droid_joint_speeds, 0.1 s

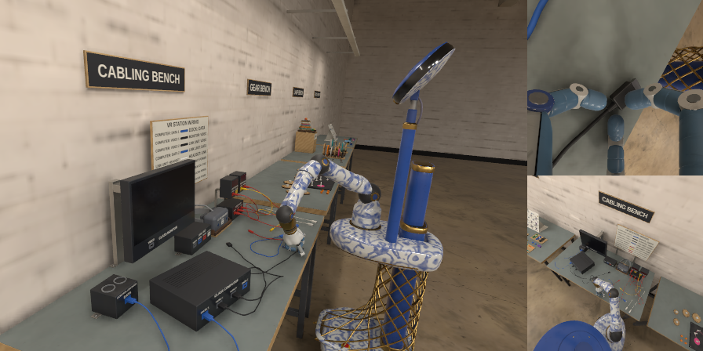R joints -31 57 34 82 -33 84 -114, 342 306 6, -20 -50 -84, -96 -7 26, 22, tips 0 -18 132, 17 10 132, -16 10 132. Torso joints 530. Base. Camera 97 1671 702, 30 -92 -24, -95 -32 6

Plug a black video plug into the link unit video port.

[-0.01, 0.01, -0.02, 0.00, -0.01, 0.01, 0.03, 0.83, 0.000, 0.000, 0.000, 0.000, 0.000, 0.000, 0.000, 0.000, 0.000, -0.001, 0.000, 0.000, 0.00]
